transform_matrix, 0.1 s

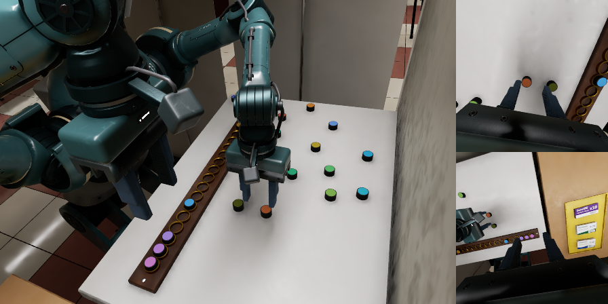R 400 -311 280, 0 0 -100, 0 -100 0, 44. L 438 -96 53, -1 -6 -100, -100 0 1, 44. Base. Camera 607 -492 532, -38 67 -63, 91 40 -12
right matrix: 1.000 0.001 0.000 0.400 0.001 -1.000 -0.001 -0.311 0.000 0.001 -1.000 0.280; gripper: 0.044
left matrix: -0.001 -1.000 -0.014 0.438 -0.998 0.002 -0.056 -0.096 0.056 0.014 -0.998 0.053; gripper: 0.044
base: 0.000 0.000 0.000

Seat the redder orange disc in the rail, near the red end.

right matrix: 1.000 0.001 -0.001 0.399 0.001 -1.000 -0.001 -0.311 -0.001 0.001 -1.000 0.280
left matrix: -0.001 -1.000 -0.005 0.448 -1.000 0.001 -0.013 -0.094 0.013 0.005 -1.000 0.040
